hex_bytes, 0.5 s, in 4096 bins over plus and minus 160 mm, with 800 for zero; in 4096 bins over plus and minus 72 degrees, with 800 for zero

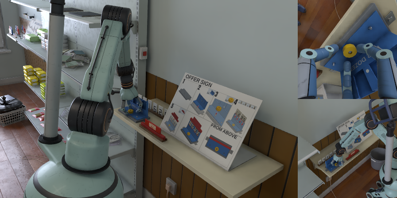R -71 634 1362, 14 98 15, 66 -21 73, 44, tips 0 -30 146, 26 15 146, -26 15 146. Base. Camera 1527, 1 38 92, 100 -3 0

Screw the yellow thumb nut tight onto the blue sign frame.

8007FC8028008007F8BD480085380580F80D8008597D9806800800800
